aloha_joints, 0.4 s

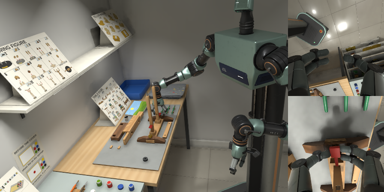R joints -3 46 70 53 -73 -161, 377 -552 57, 2 7 -100, -82 58 2, 19, tips 0 -20 130, 12 16 130, -12 17 131. L joints -22 24 133 25 -104 -129, 306 279 178, 7 -4 -100, 83 55 3, 32, tips 0 25 130, 12 -24 131, -12 -24 131. Torso joints 874. Base. Camera 843 981 992, -21 -88 -42, -94 30 -15
[-0.375, 0.424, 2.322, 0.436, -1.810, -2.249, 0.25, 0.000, 0.025, 0.130, 0.012, -0.024, 0.131, -0.012, -0.024, 0.131, -0.051, 0.806, 1.223, 0.925, -1.276, -2.809, 0.15, 0.000, -0.020, 0.130, 0.012, 0.016, 0.130, -0.012, 0.017, 0.131, 0.874, 0.000, 0.000, 0.000]

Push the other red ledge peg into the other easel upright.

[-0.377, 0.425, 2.323, 0.436, -1.809, -2.248, 0.25, 0.000, 0.026, 0.130, 0.012, -0.024, 0.131, -0.012, -0.024, 0.131, -0.082, 0.850, 1.279, 0.964, -1.290, -2.775, 0.02, 0.000, -0.013, 0.127, 0.012, 0.013, 0.129, -0.012, 0.012, 0.129, 0.874, 0.000, 0.000, -0.001]
